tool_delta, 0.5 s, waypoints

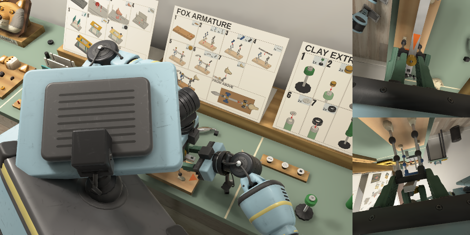R 0 873 589, -80 40 44, -48 0 -88, 53. L -2 847 590, 0 100 -1, 48 1 88, 19. Base. Camera 991, -2 76 65, 100 3 0

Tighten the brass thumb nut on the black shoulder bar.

R500501500500500499490 L500501499499501500515 B500500500
